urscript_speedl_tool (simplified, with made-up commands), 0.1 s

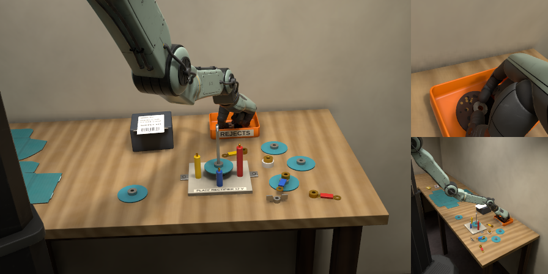R 48 672 1325, -20 95 24, 76 0 65, 8, tips 23 37 129, 24 72 131, 8 54 75, -14 52 66. Base. Camera 1528, -2 47 88, 100 5 0

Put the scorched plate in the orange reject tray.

speedl(in_tool([0.001, 0.003, 0.002, 0.00, 0.00, 0.00]), a=5)
rq_move(235)
set_thumb([0.000, 0.000, 0.000])
set_index([0.000, 0.000, 0.000])
set_middle([0.000, 0.000, 0.000])
set_ring([0.000, 0.000, 0.000])
set_base([0.000, 0.000, 0.00])
